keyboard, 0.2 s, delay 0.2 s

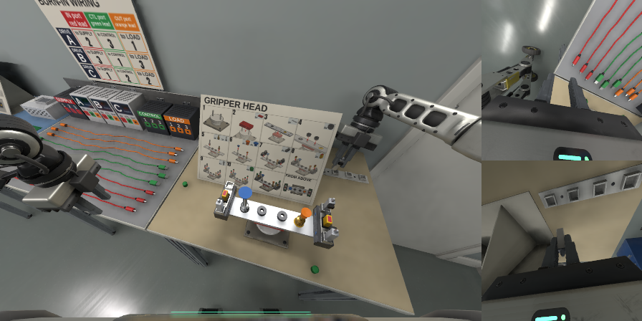R 332 411 351, -26 91 -33, 94 15 -31, 13. L -350 368 183, 0 100 0, -1 0 100, 29. Base. Head 0 49. Camera 1360, 0 75 66, 100 0 0

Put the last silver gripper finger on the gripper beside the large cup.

R> a30 r28 s23 i3 e4 x13
